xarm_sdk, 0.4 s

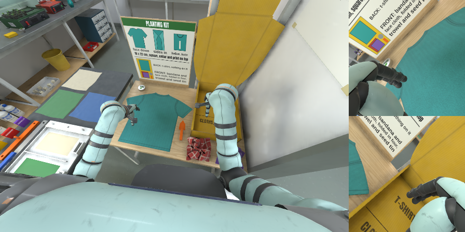R 454 -109 1015, 0 0 -100, 100 0 0, 81, tips 13 -10 103, 18 89 104, 3 90 105. L 411 268 929, 0 0 -100, -100 0 0, 81, tips 13 10 103, 18 -89 104, 3 -90 105. Base. Head 7 55. Camera 73 6 1489, 54 7 -84, 12 -99 0
right.set_servo_cartesian([453.6, -109.5, 1015.1, -179.9, 0.0, 90.0])
right.set_gripper_position(850)
right.move_thumb(12.6, -10.3, 103.3)
right.move_index(17.8, 89.0, 104.3)
right.move_middle(3.4, 89.6, 105.3)
left.set_servo_cartesian([410.8, 267.8, 928.5, 179.9, 0.0, -90.0])
left.set_gripper_position(850)
left.move_thumb(12.7, 10.3, 103.3)
left.move_index(17.8, -89.0, 104.3)
left.move_middle(3.4, -89.5, 105.2)
base.move(0.0, 0.0, 0.0)
head.move(6.7, 55.4)

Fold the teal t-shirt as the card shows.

right.set_servo_cartesian([454.5, -108.4, 1014.6, -179.9, 0.1, 90.0])
left.set_servo_cartesian([411.4, 268.6, 927.9, 179.9, -0.1, -90.0])
base.move(17.4, 109.3, -2.9)
